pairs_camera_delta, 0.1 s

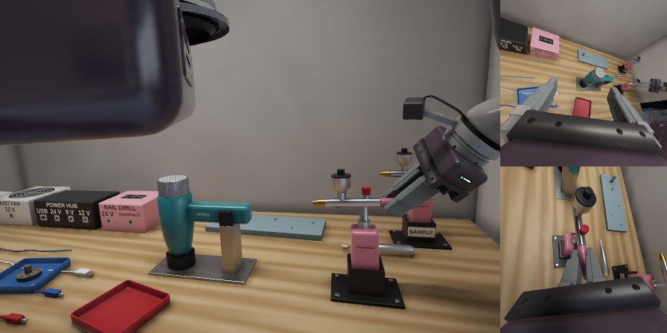R 229 57 489, -44 65 62, 18 -61 77, 14. L -398 -108 490, 60 43 67, 80 -31 -52, 94. Base. Camera 1177, -6 -98 -19

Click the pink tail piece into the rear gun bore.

R: position x=-9 y=+4 z=+4 rotation rx=+0.1 ry=+0.0 rz=-0.1 grip=-14 | L: position x=+0 y=+0 z=+0 rotation rx=+0.0 ry=+0.0 rz=-0.1 | base forward=+0 left=+0 turn_left=+0.0
